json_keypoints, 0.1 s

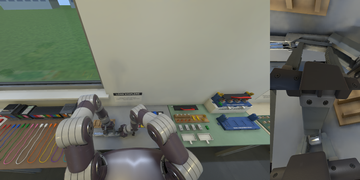R 338 158 19, 1 73 -68, 100 0 1, 33. L 338 207 47, -25 -13 -96, -2 -99 14, 56. Base. Camera 25 -1 895, 71 -2 -70, -3 -100 0
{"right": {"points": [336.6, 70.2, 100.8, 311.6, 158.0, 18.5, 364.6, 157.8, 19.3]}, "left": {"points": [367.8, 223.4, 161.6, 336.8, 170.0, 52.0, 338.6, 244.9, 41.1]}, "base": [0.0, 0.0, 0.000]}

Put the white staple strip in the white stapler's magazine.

{"right": {"points": [336.5, 70.7, 100.0, 328.0, 158.4, 18.0, 348.4, 158.4, 18.3]}, "left": {"points": [369.3, 223.0, 159.8, 338.7, 171.0, 49.9, 340.2, 243.1, 39.5]}, "base": [-0.2, 0.0, 0.000]}
